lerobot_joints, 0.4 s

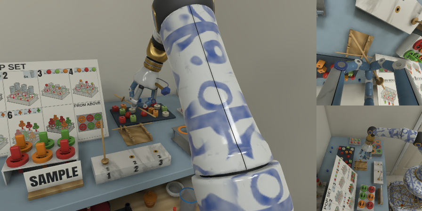R joints 0 37 -24 74 36 71 -111, 625 -62 135, 16 30 -94, 15 94 32, 2, tips 0 -8 133, 9 6 133, -7 3 133. Torso joints 474. Base. Camera -21 174 438, 82 -41 -40, -43 -90 5
{"j1.pos": 0.1, "j2.pos": 37.2, "j3.pos": -23.5, "j4.pos": 74.4, "j5.pos": 35.6, "j6.pos": 70.9, "j7.pos": -110.9, "grip.pos": 1, "thumb_x.pos": 0.0, "thumb_y.pos": -7.6, "thumb_z.pos": 132.8, "index_x.pos": 9.3, "index_y.pos": 5.5, "index_z.pos": 132.7, "middle_x.pos": -7.4, "middle_y.pos": 3.4, "middle_z.pos": 132.5, "t1.pos": 474.0, "forward.pos": 0.0, "left.pos": 0.0, "turn_left.pos": 0.0}

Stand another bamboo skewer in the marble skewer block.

{"j1.pos": 2.5, "j2.pos": 35.4, "j3.pos": -23.3, "j4.pos": 78.2, "j5.pos": 42.2, "j6.pos": 73.0, "j7.pos": -100.2, "grip.pos": 0, "thumb_x.pos": 0.0, "thumb_y.pos": -4.8, "thumb_z.pos": 130.6, "index_x.pos": 4.3, "index_y.pos": 2.6, "index_z.pos": 129.9, "middle_x.pos": -3.1, "middle_y.pos": 1.9, "middle_z.pos": 129.6, "t1.pos": 474.0, "forward.pos": 0.0, "left.pos": 0.0, "turn_left.pos": 0.0}
